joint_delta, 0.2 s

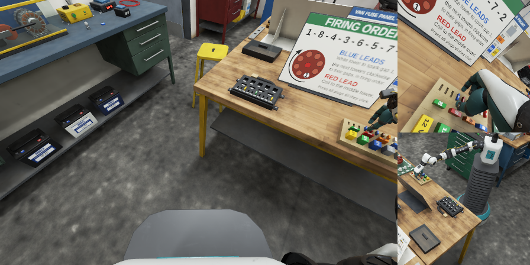R joints 29 59 69 41 -68 19, 476 -693 55, 0 0 -100, 80 -59 0, 15, tips 15 25 125, 15 67 125, 6 44 74, -10 40 66, -21 39 59. Torso joints 301. Base. Camera 101 -7 531, 59 0 -81, -1 -100 0

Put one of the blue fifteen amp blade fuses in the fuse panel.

R489492491496519499501t500500500i500500500m500500499r500500500l500500499
